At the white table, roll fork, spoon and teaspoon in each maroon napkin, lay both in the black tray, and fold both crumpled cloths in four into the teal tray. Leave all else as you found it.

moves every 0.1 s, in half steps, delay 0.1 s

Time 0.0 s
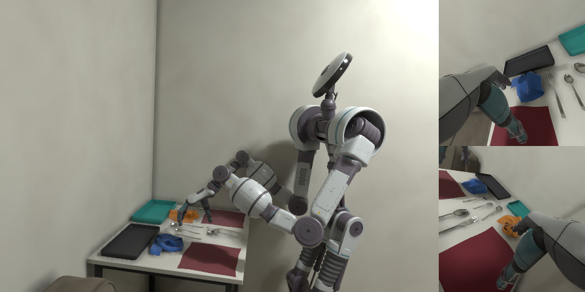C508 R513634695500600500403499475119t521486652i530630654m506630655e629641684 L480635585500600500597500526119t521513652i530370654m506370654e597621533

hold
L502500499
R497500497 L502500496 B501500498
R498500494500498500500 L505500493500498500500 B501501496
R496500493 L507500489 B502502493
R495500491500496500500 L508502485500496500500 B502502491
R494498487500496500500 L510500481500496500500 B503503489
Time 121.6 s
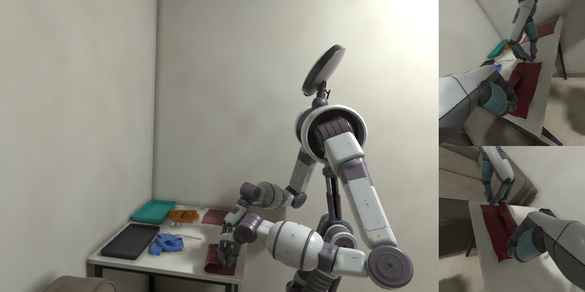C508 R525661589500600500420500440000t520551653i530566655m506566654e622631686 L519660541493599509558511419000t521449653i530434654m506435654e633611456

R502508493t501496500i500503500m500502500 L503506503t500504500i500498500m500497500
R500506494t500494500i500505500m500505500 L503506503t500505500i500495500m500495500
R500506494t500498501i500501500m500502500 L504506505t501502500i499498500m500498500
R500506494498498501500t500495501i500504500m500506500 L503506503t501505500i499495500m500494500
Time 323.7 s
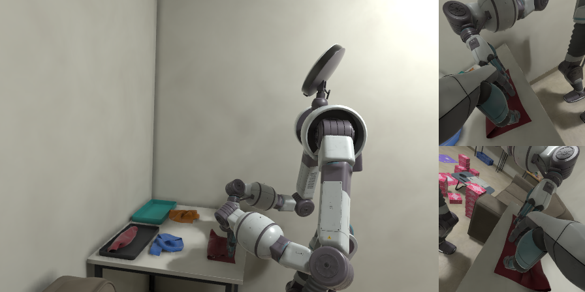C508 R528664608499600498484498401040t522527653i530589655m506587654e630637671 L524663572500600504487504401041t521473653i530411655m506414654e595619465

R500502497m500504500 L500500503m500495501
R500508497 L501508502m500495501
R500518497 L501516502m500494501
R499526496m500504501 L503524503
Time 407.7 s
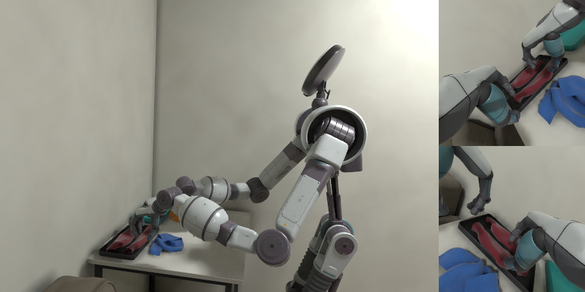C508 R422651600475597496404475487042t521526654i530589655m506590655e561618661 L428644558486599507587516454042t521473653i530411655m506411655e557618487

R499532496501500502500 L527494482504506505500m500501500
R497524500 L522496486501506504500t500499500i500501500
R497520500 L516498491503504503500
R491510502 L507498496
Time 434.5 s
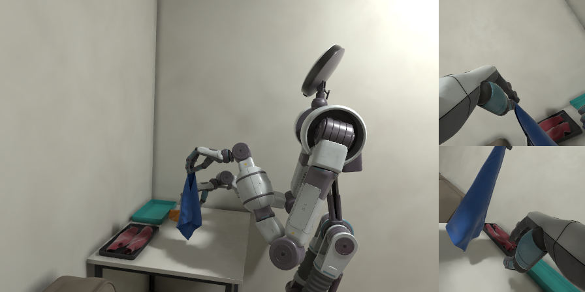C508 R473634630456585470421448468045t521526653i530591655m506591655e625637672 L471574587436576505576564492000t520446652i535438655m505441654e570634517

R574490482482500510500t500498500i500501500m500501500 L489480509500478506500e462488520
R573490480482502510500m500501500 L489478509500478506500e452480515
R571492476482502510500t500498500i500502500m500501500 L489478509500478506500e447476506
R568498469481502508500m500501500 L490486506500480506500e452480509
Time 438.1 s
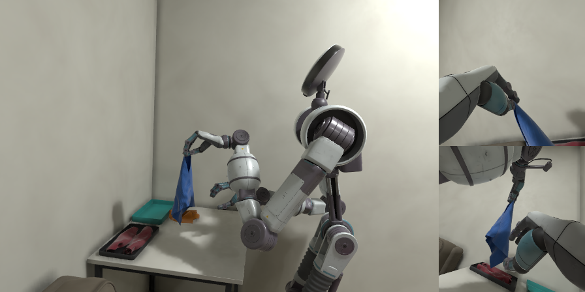C508 R505617610416543467454411501049t521523653i530593655m506593654e670633659 L467554589428568485566574513000t520446652i535438655m505441654e546622526

R501472473498518528500 L500470500500498503500
R501472473498516528500 L501470502498500504500e480486507
R498472473496516527500 L500470500e480484504
R497472471499516527500 L499468498500500503500e480484507
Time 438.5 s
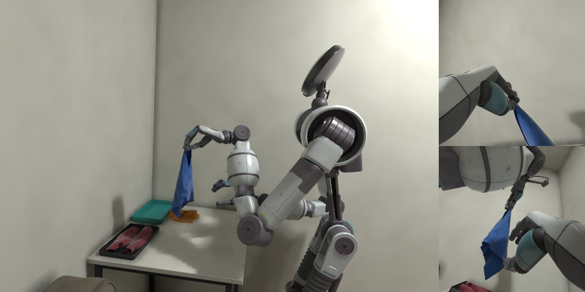C508 R505610605406525478473404507049t521523653i530593655m506593654e666634660 L467548589427566484565575513000t520446652i535438655m505441654e541619528

R494472468502516527500 L500470500500500503500e481486511
R493476470503514529500i500499500 L500470500500500503500
R488474471503514529500e447516493 L500470500500500503500
R484474472505514527500e441516490 L500468500500500503500
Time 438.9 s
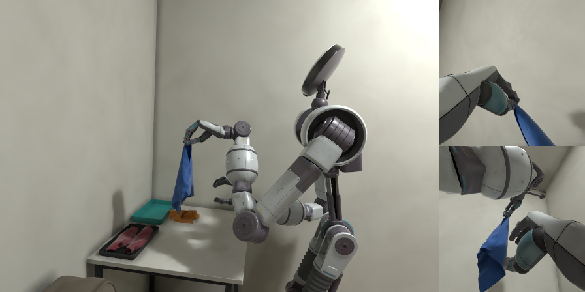C508 R503604599401505489494400508049t521523653i530593655m506593654e657637657 L467541588425565484563576513000t520446652i535438655m505441654e538617531

R479476473505514527500e439516481 L500470500498500504500
R477476473506512529500t500501500i500499500e437516475 L500470500
R473474471506512529500m500499500e431514472 L500468500501500504500
R470476471505512527500e427512470 L500468500501500504500
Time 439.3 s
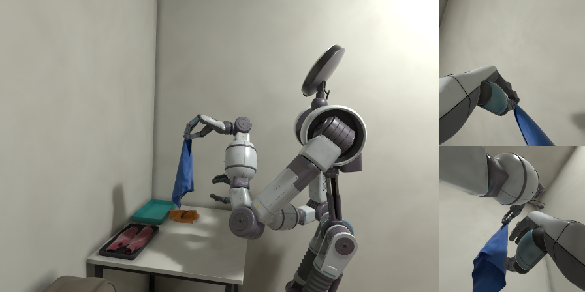C508 R499597593402483500517402503048t521524653i530592655m506593654e645640652 L467534589424563484561578513000t520446652i535438655m505441654e533613533

R467478470505514527500 L500470500
R464478470505514527500 L500472500500500503500
R461476470506514529500 L500468500498500504500
R458478470506512529500 L500470500498500504500
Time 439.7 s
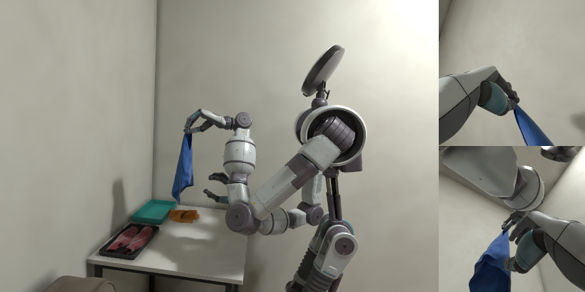C508 R493591588407465508535406498047t521524653i530591655m506592654e628642645 L467528589422561484560579513000t520446652i535438655m505441654e530610535

R460480471505512527500 L500472500500500503500e481480506
R461480473504512523500 L500474500500500503500
R469484479503510519500 L500478500
R474490485503506513500 L500484500
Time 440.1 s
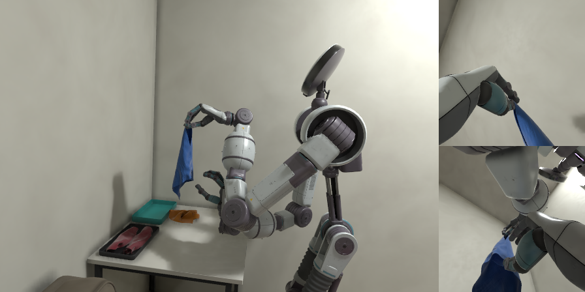C508 R485587582416448515551415491047t521524653i530591655m506592654e612641638 L467522589421559483558581512000t520446652i535438655m505441654e527607536

hold
hold
R503502500500500500500
R502498499
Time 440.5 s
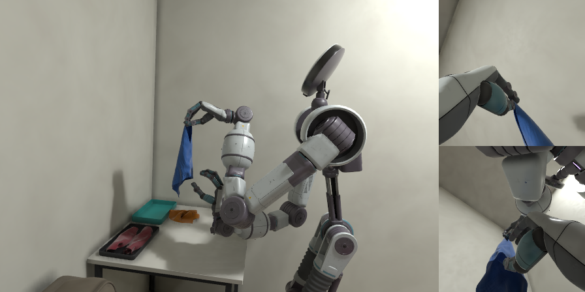C508 R483585581419444516555417489047t521524653i530591655m506592654e609640637 L467521589421559483558581512000t520446652i535438655m505441654e526606537

hold
hold
hold
hold
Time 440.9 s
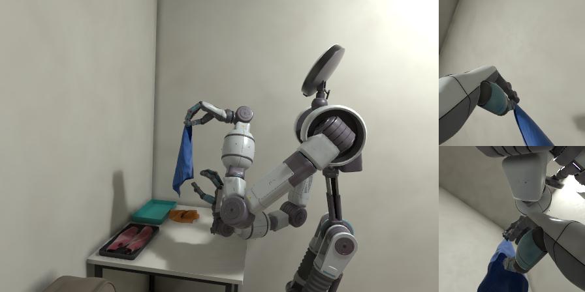C508 R483585581419444516555417489047t521524653i530591655m506592654e609640637 L467521589421559483558581512000t520446652i535438655m505441654e526606537

hold
hold
hold
hold
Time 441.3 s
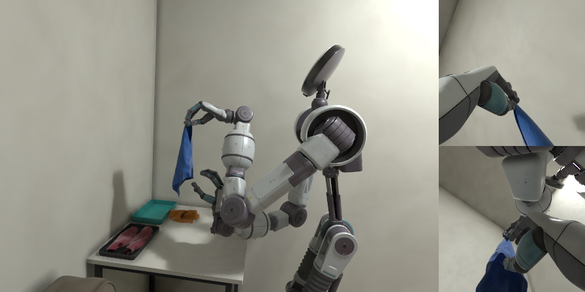C508 R483585581419444516555417489047t521524653i530591655m506592654e609640637 L467521589421559483558581512000t520446652i535438655m505441654e526606537

hold
hold
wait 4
R494498500
R490494501
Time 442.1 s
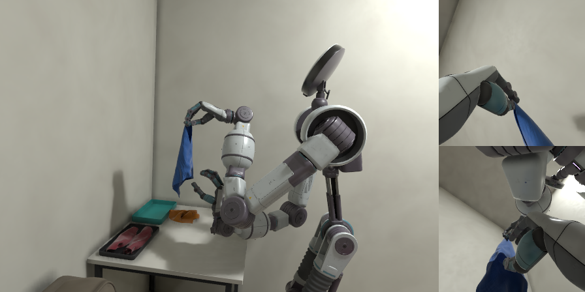C508 R483585581419444516555417489047t521524653i530591655m506592654e608640637 L467521589421559483558581512000t520446652i535438655m505441654e526606537

R484490500
R483488501
R483484501
R484484500
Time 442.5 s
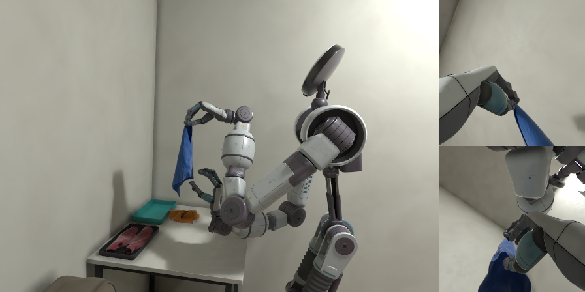C508 R480583581419444516555417489047t521524653i530591655m506592654e606640636 L467521589421559483558581512000t520446652i535438655m505441654e526606537

R489484499
R490484501
R491480502
R491478502
